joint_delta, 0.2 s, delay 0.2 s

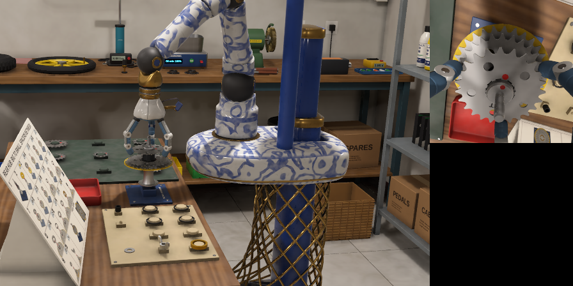R joints -68 21 -36 114 16 50 -53, 379 245 138, 0 -1 -100, 23 97 -1, 95, tips 0 -56 147, 47 27 147, -48 27 147. Torso joints 518. Base. Camera 602 2030 689, -22 -93 -28, -98 21 4

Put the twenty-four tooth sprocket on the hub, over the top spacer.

R512519513511516472487485t500503500i495499500m505499500 B500500500
